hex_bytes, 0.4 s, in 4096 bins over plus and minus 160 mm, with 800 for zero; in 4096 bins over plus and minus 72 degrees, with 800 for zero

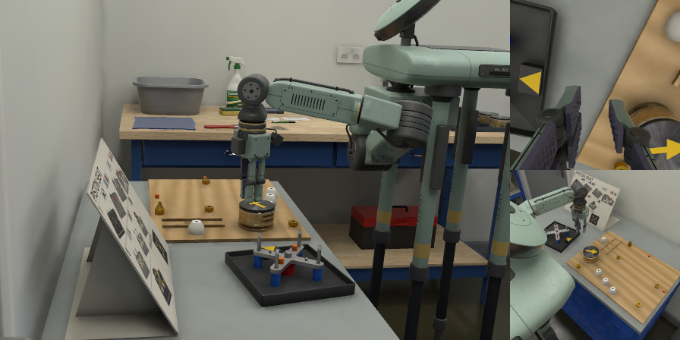R 7 426 1415, 0 100 0, -56 0 83, 25. Base. Camera 1415, 1 25 97, 100 -5 0

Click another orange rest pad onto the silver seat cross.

87BCD983E8037F5850CA6800800800
